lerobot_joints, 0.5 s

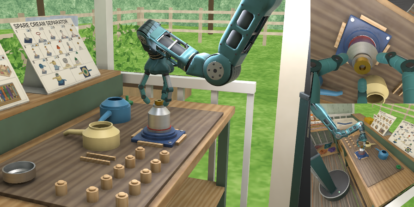R joints 42 19 98 -42 -106 -114, 335 -321 153, 0 0 -100, 56 83 0, 59, tips 0 -38 152, 33 19 153, -33 19 153. Torso joints 811. Base. Camera 546 991 491, -14 -96 -26, -99 15 0
{"j1.pos": 41.7, "j2.pos": 19.4, "j3.pos": 98.0, "j4.pos": -41.5, "j5.pos": -106.3, "j6.pos": -113.5, "grip.pos": 40, "thumb_x.pos": 0.0, "thumb_y.pos": -37.7, "thumb_z.pos": 152.3, "index_x.pos": 33.2, "index_y.pos": 19.2, "index_z.pos": 153.0, "middle_x.pos": -32.9, "middle_y.pos": 19.0, "middle_z.pos": 152.7, "t1.pos": 811.3, "forward.pos": 0.0, "left.pos": 0.0, "turn_left.pos": 0.0}

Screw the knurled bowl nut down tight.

{"j1.pos": 42.5, "j2.pos": 15.9, "j3.pos": 103.3, "j4.pos": -35.8, "j5.pos": -97.6, "j6.pos": -127.4, "grip.pos": 32, "thumb_x.pos": 0.0, "thumb_y.pos": -31.8, "thumb_z.pos": 152.3, "index_x.pos": 28.2, "index_y.pos": 16.2, "index_z.pos": 152.0, "middle_x.pos": -27.7, "middle_y.pos": 15.9, "middle_z.pos": 152.1, "t1.pos": 811.3, "forward.pos": -0.1, "left.pos": 0.0, "turn_left.pos": 0.0}
